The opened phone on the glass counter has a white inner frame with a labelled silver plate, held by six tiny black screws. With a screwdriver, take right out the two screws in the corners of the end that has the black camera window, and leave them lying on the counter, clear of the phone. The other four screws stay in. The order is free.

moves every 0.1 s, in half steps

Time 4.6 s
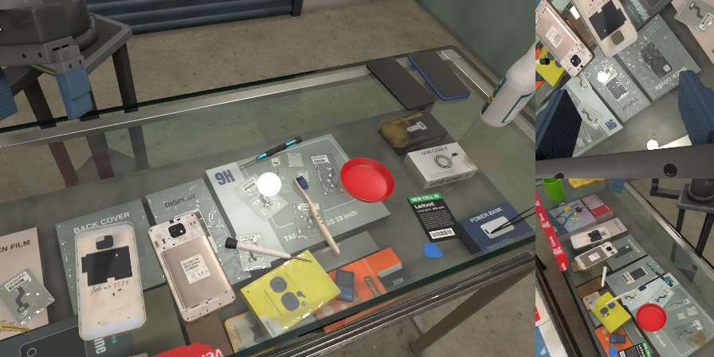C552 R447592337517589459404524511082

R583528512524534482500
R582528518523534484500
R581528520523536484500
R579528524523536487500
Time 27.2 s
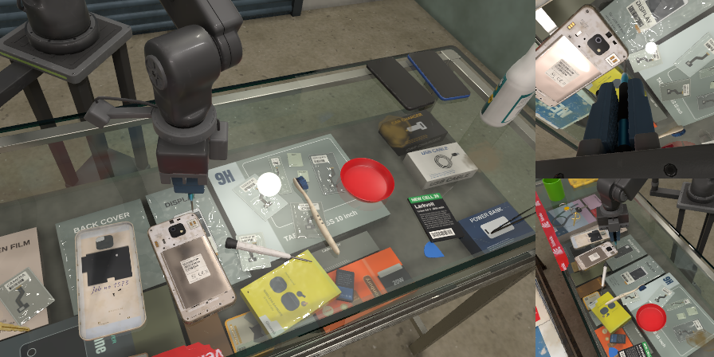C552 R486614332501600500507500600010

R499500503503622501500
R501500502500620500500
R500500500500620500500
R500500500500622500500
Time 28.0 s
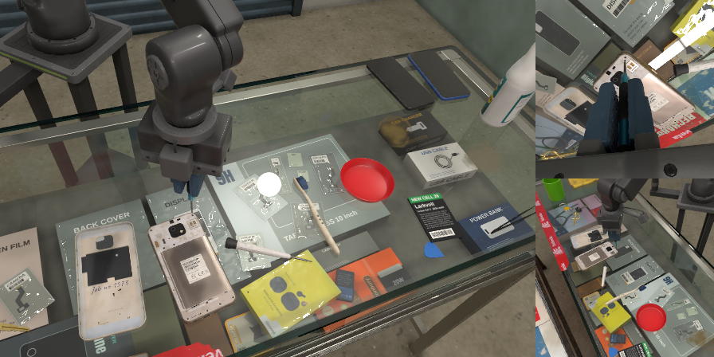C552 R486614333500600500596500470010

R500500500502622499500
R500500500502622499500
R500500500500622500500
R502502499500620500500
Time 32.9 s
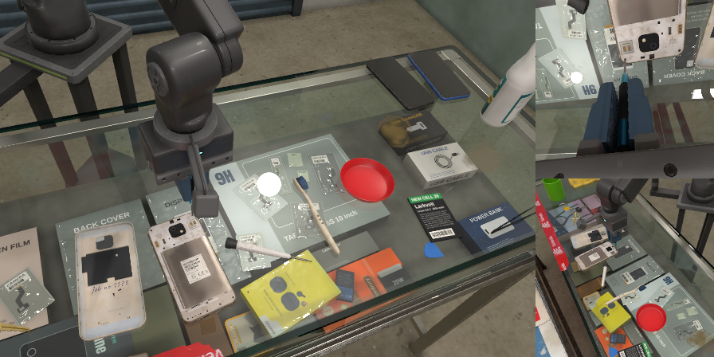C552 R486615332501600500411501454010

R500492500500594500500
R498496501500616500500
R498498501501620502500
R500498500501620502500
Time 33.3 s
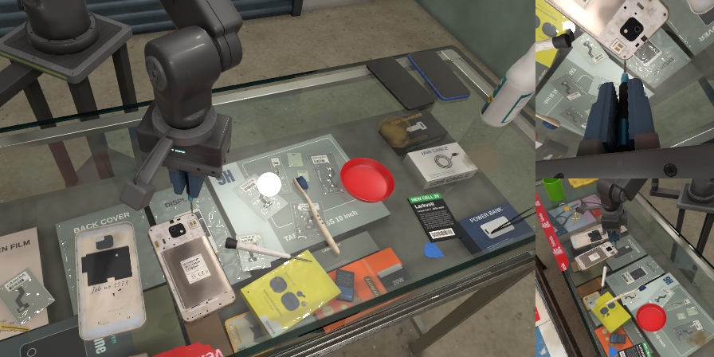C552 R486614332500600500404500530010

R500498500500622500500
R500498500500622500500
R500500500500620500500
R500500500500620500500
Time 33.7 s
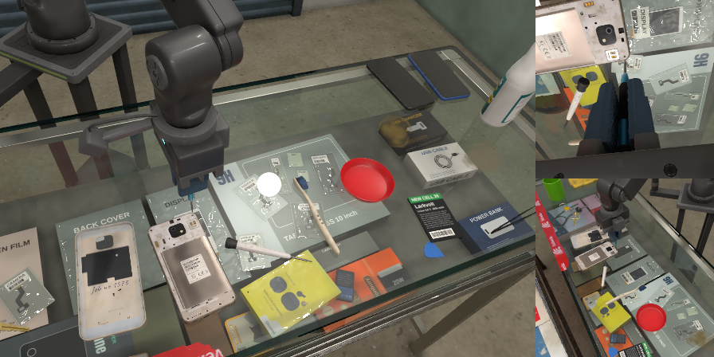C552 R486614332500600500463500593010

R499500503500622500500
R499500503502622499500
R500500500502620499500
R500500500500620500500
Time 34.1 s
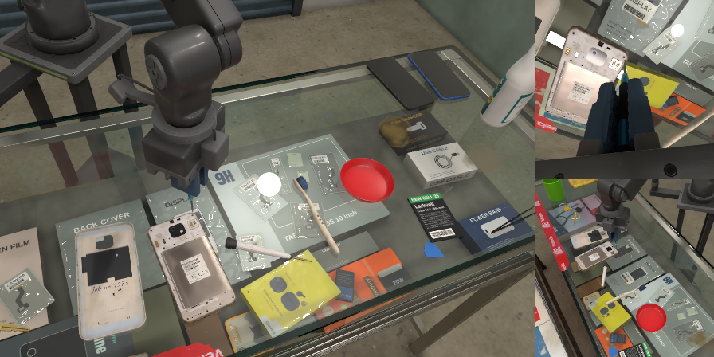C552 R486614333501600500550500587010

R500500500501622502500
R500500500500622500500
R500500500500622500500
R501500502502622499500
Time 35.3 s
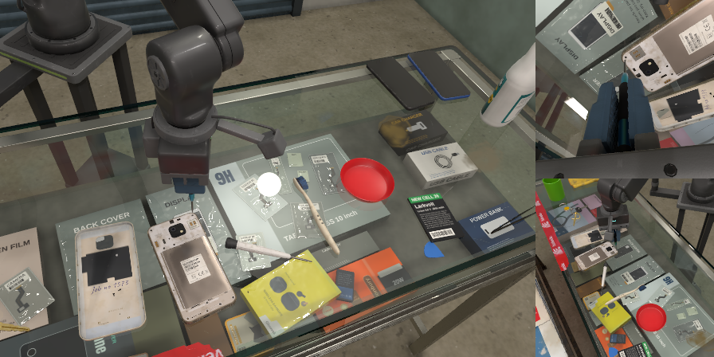C552 R486614333500600500492500400010

R501502497500612500500
R500500500502572499500
hold
R500500500500504500500
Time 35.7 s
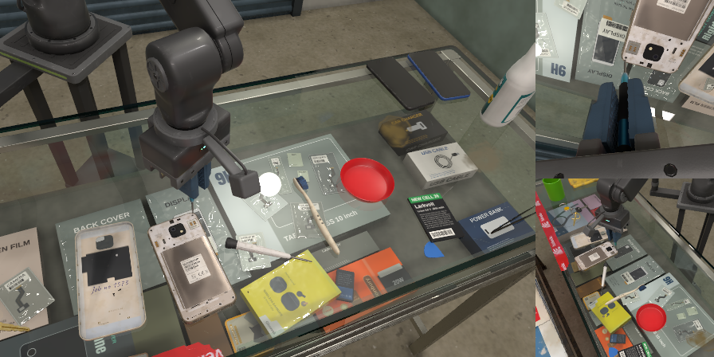C552 R487614332501600500442501419010

hold
hold
R500504500
R500508500
R500510500
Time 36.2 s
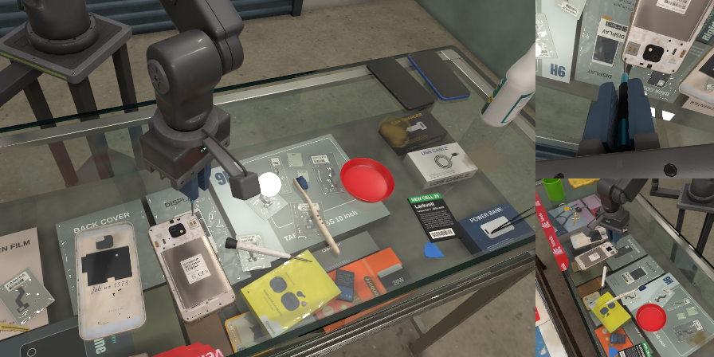C552 R487615332501600500442500419010

R500510500500492500500
R500506500500452500500
R500506500500406500500
R498506501500382500500
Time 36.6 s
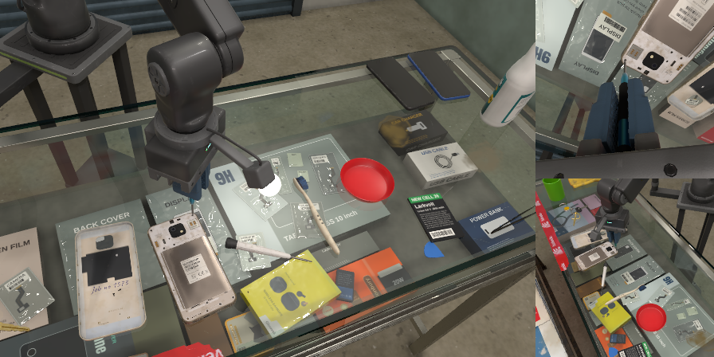C552 R487616332501600500473500404010

R498506501500378500500
R498506501500378500500
R500506500498378501500
R500506500498378501500
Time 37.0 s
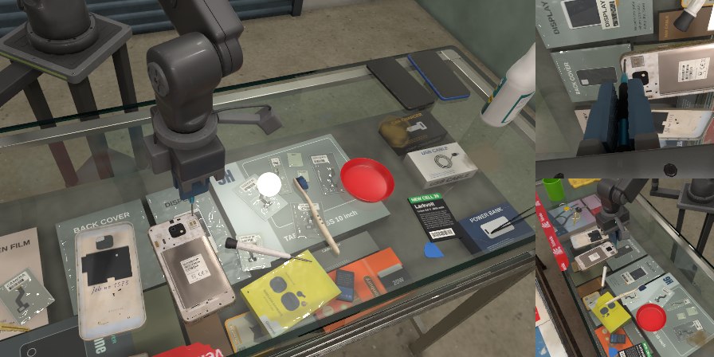C552 R486616333501600500558500419010

R498506501500376500500
R498506501500376500500
R500506500500378500500
R500506500500378500500
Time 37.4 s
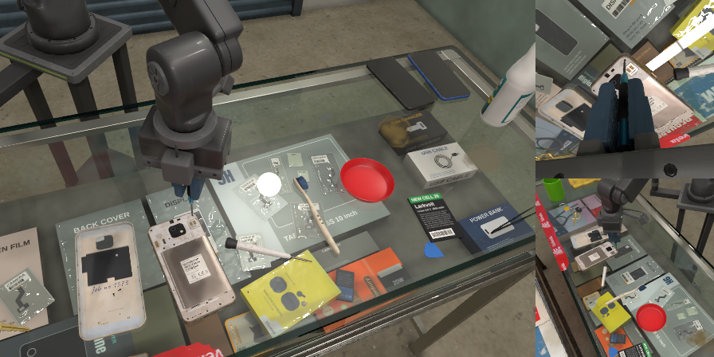C552 R486616333500600500600500495010

R500506500500378500500
R500506500500378500500
R500506500500376500500
R500506500500376500500
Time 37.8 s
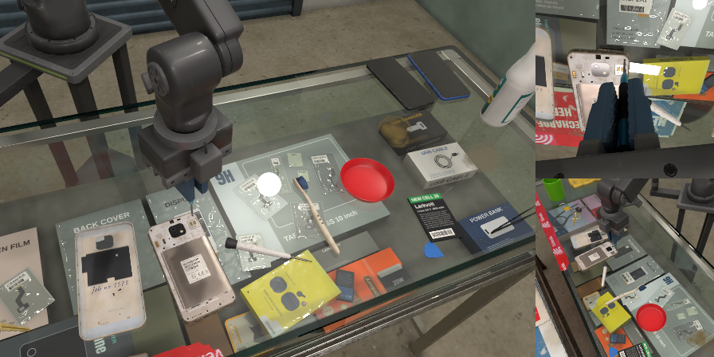C552 R486616332500600500566500575010

R500506500500378500500
R500506500500378500500
R500506500500378500500
R500506500500378500500
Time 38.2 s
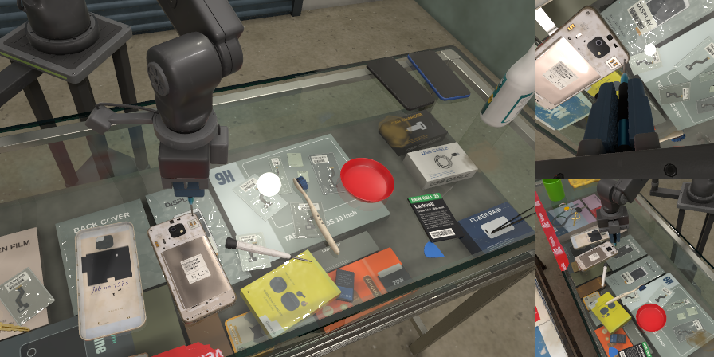C552 R486616332500600500483500599010

R500506500500376500500
R500506500500376500500
R500506500500378500500
R500506500500378500500
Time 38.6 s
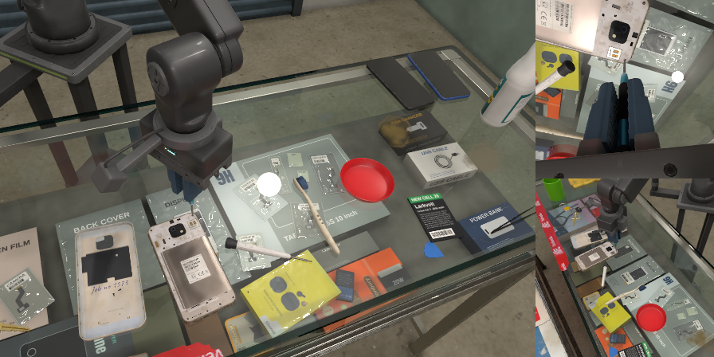C552 R486616332500600500412500548010

R500506500500378500500
R501508502500378500500
R501508502500384500500
R500506500500426500500
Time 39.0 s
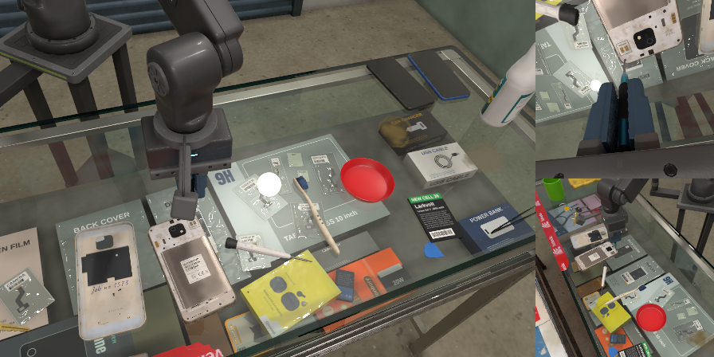C552 R486616332500600500407500463010

R498506501500472500500
hold
hold
R500500500
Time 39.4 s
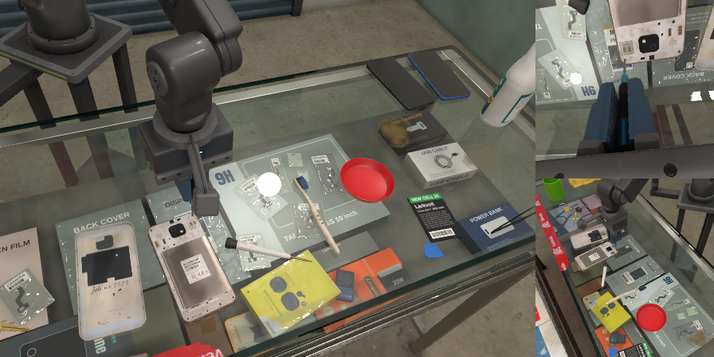C552 R486616332501600499412500452010

R500492500501508502500
R500490500501550502500
R500492500500594500500
R500496500500616500500
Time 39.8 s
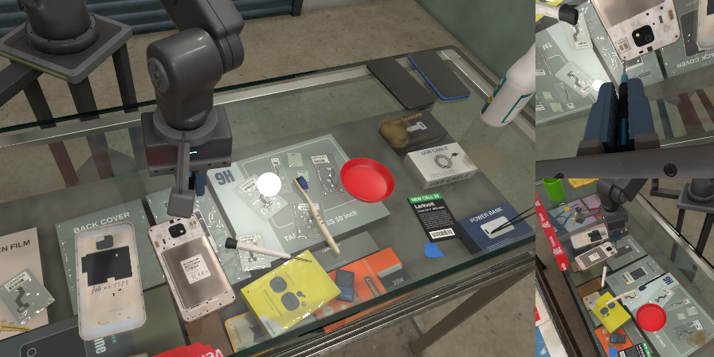C552 R486614332500600500401500486010

R498498501502620499500
R498498501502620499500
R500498500500622500500
R500498500501622502500
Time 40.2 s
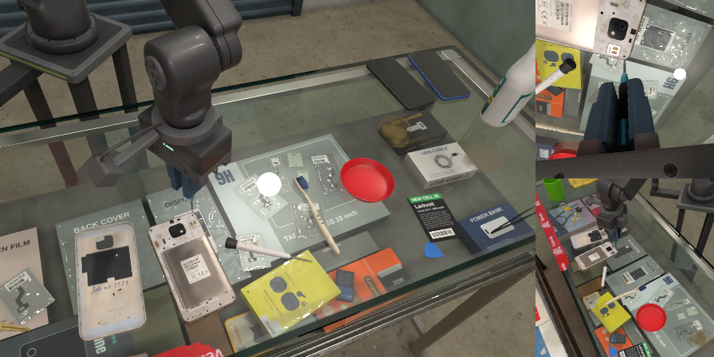C552 R486614332501600500427500568010

R500498500500620500500
R500500500500620500500
R500500500500622500500
R500500500501622502500
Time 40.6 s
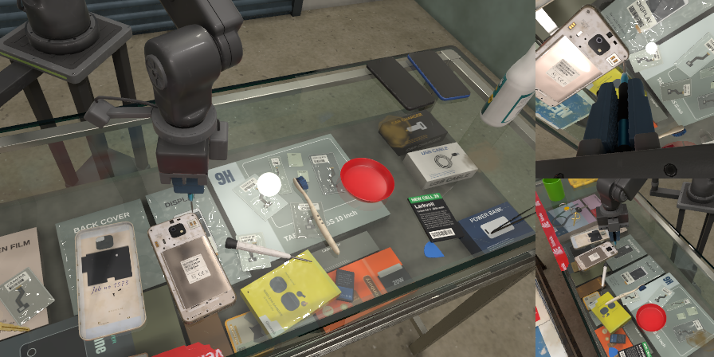C552 R486614332500600500508500600010

R500500500502620499500
R501500502500620500500
R500500500500622500500
R500500500500622500500
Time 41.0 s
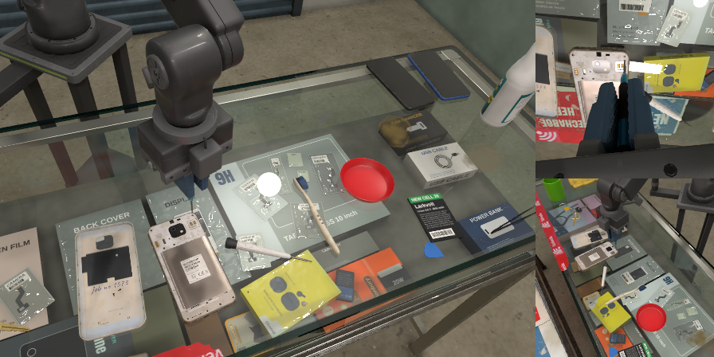C552 R486614332500600500583500556010

R500500500502622499500
R501500502502620499500
R500500500500620500500
R500500500500622500500
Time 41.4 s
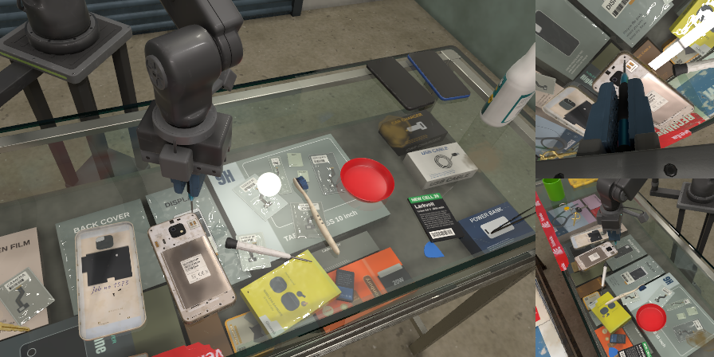C552 R486614333501600500596499470010

R500500500500622500500
R500500500500620500500
R500502500500620500500
R502502499502622499500
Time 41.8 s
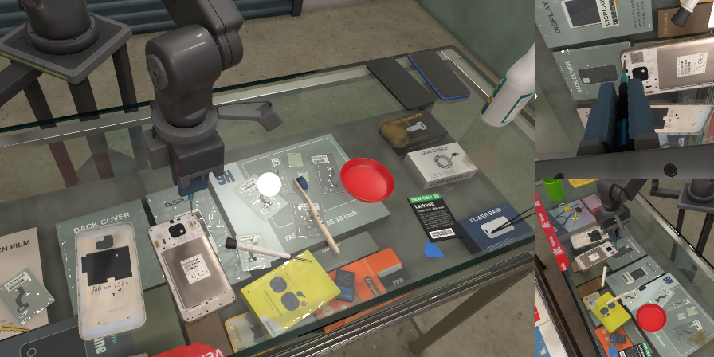C552 R486614332500600500537499407010

R502502499502622499500
R500502500500622500500
R500502500501612502500
R500500500500570500500
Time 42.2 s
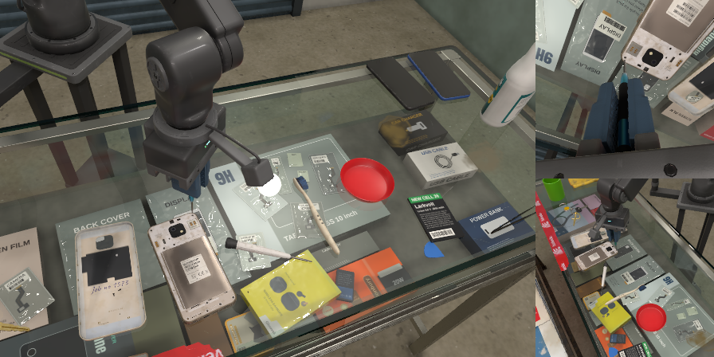C552 R486614332500600500452500412010

R500500500500526500500
R500500500500506500500
R500500500
hold
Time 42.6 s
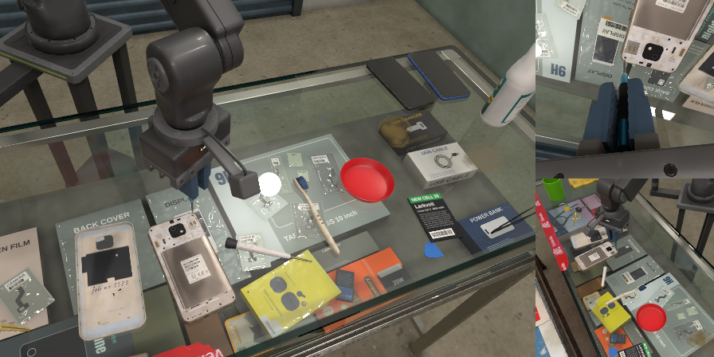C552 R486614332500600500441500419010

hold
R500504500
R500508500
R500512500
R500510500500492500500
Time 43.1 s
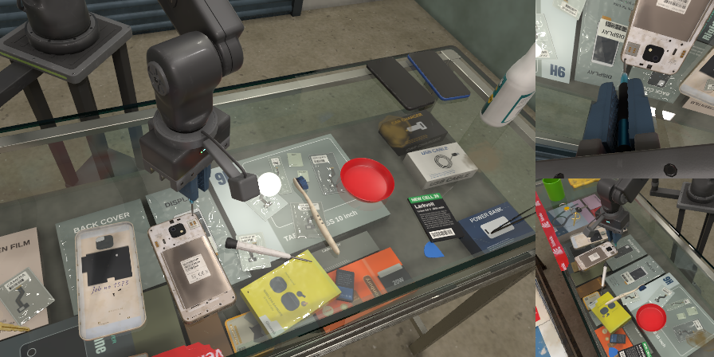C552 R486616332501600500441500419010

R500506500500450500500
R500506500500406500500
R500506500500382500500
R500506500500378500500
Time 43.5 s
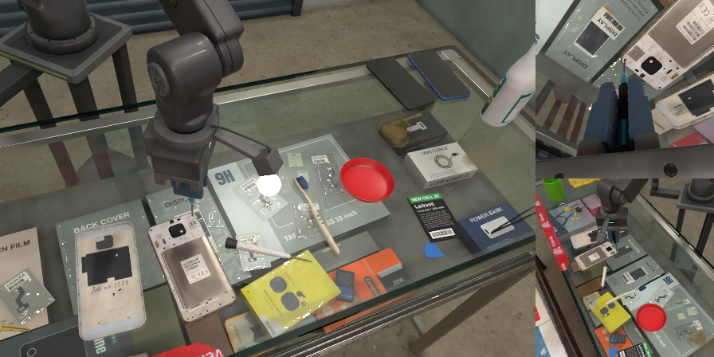C552 R486616332500600500495500400010

R500506500500378500500
R500506500499378498500
R500506500499378498500
R500506500500378500500
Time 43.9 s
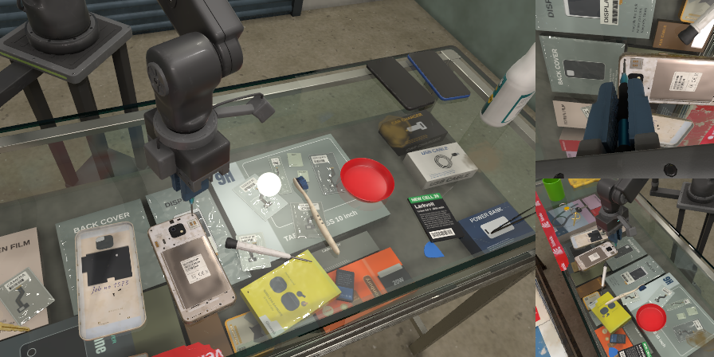C552 R486616332501600500575500433010

R500506500500376500500
R498508501500376500500
R498508501499378498500
R498508501500378500500
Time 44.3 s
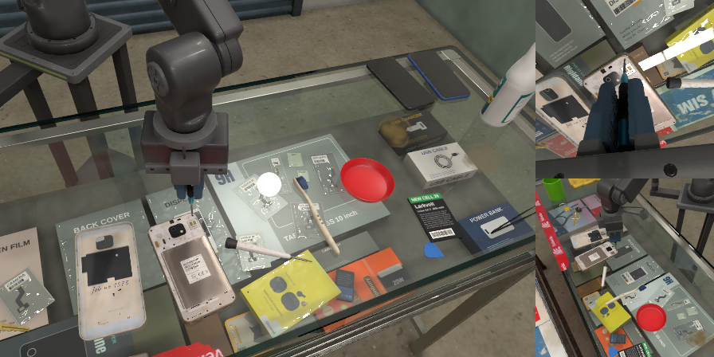C552 R486616332501600500598499517010

R500508500500378500500
R500508500500378500500
R500508500500378500500
R498508501500376500500
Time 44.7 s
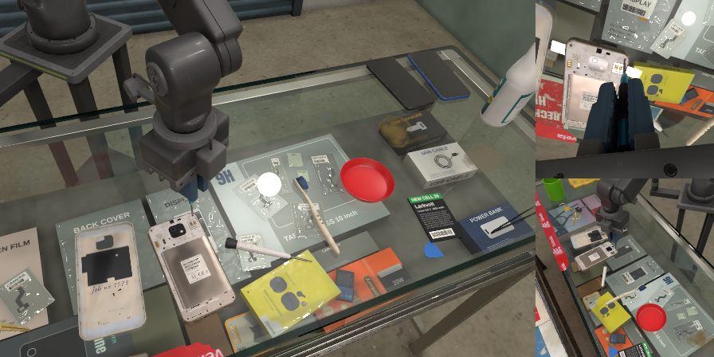C552 R486616332501600500548500588010

R498506501500376500500
R500506500500378500500
R500508500500378500500
R500508500500378500500
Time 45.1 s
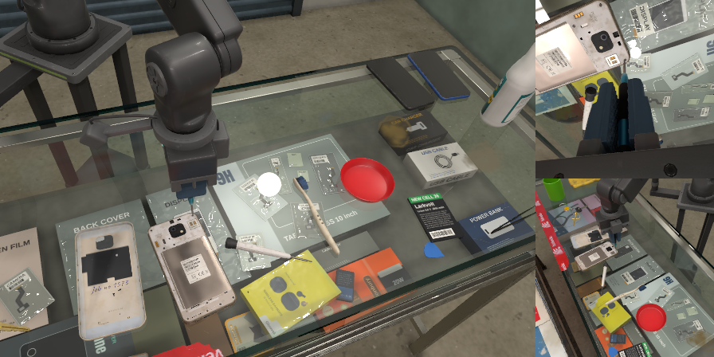C552 R486616332501600500461500592010

R500506500500378500500
R500506500500378500500
R501508502500378500500
R501508502500378500500
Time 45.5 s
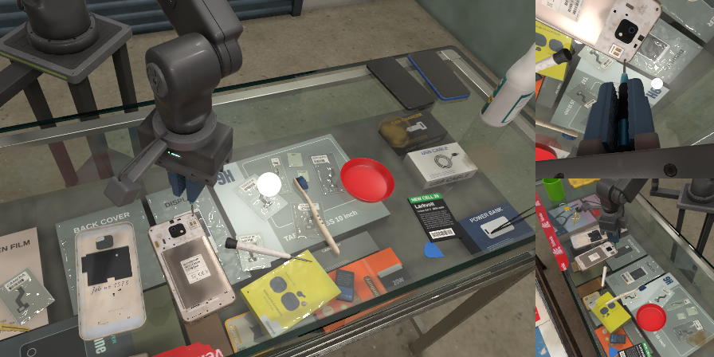C552 R486616332501600500404501527010

R501506502500376500500
R500506500500384500500
R500508500500428500500
R498508501500474500500
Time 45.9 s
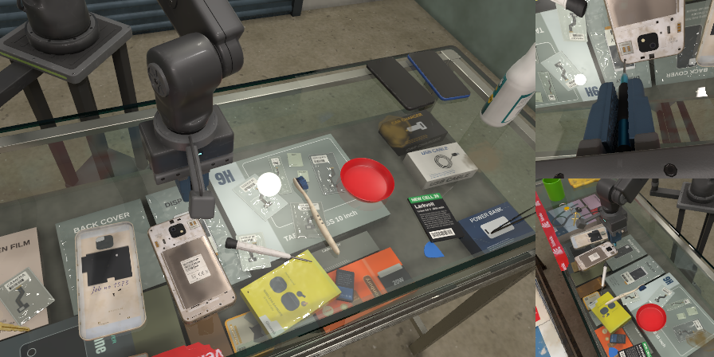C552 R486616332501600500411501454010

R498506501500494500500
hold
hold
R500496500
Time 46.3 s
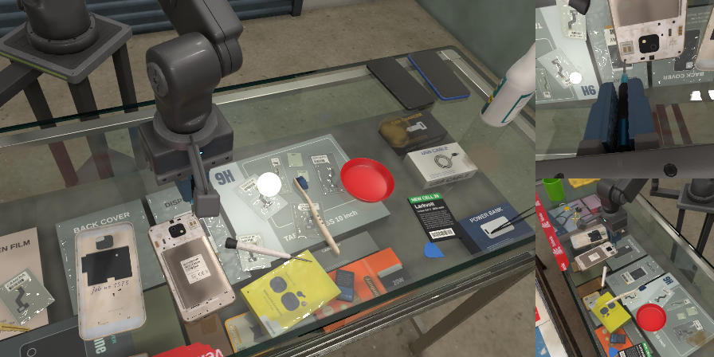C552 R486616332501600500412501452010

R498488501501508502500
R496486498500548500500
R494490494500590500500
R491494494500610500500
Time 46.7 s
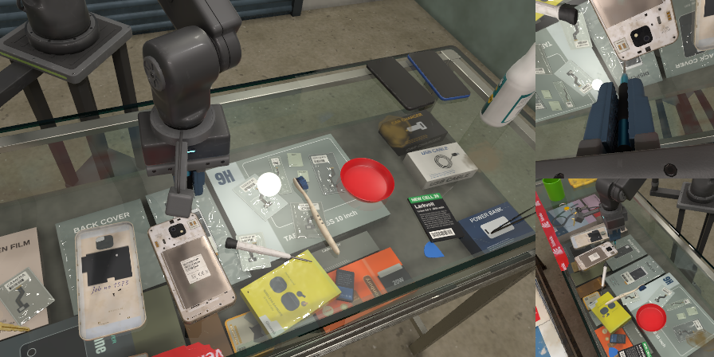C552 R486614332500600500401501484010

R491498494500614500500
R491500494500614500500
R491500494500614500500
R492500496500614500500
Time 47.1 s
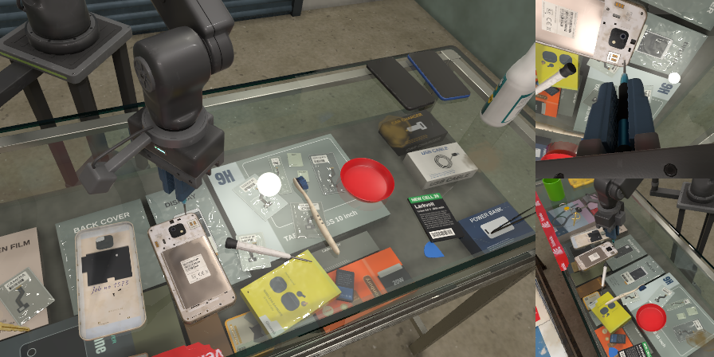C552 R484613330500600500423501563010

R492500496500614500500
R491500494503614501500
R491498494502616499500
R491500494500616500500
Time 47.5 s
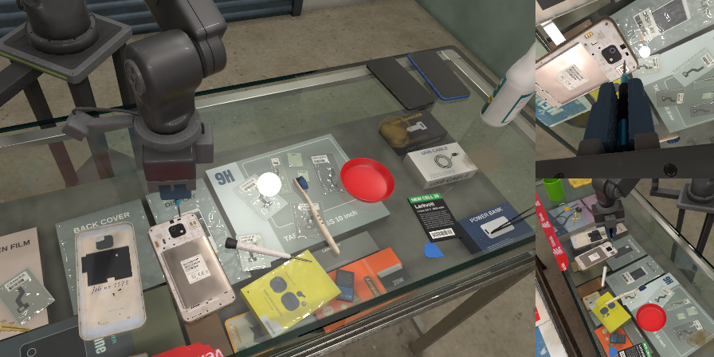C552 R482613329501600500497500600010

R491500494500614500500
R491500497500614500500
R491500497500614500500
R491500494502614499500
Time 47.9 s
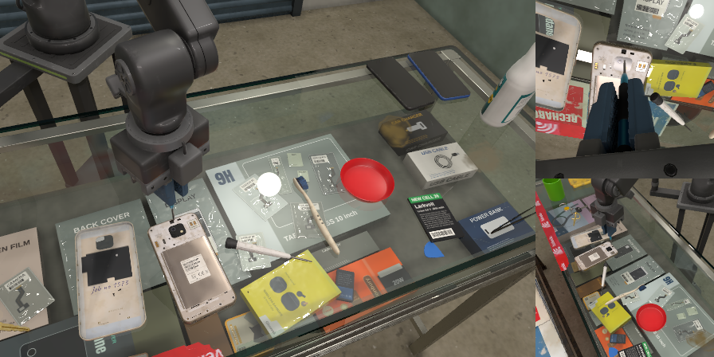C552 R480613328500600500573500569010

R491500494502616499500
R492500496501616502500
R491500497501614502500
R489500495500614500500
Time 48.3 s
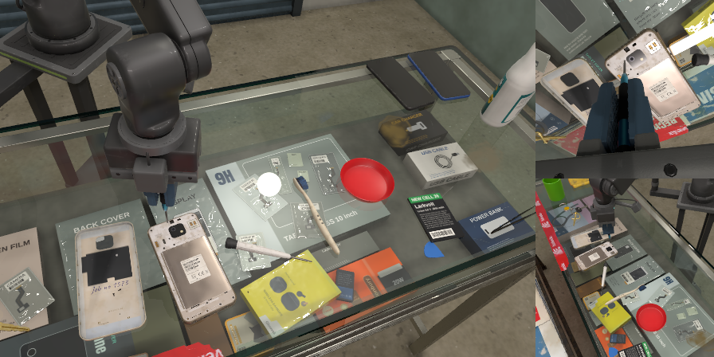C552 R478613327500600500600500491010

R491498494500616500500
R492500496500616500500
R492500496500614500500
R491500494500614500500
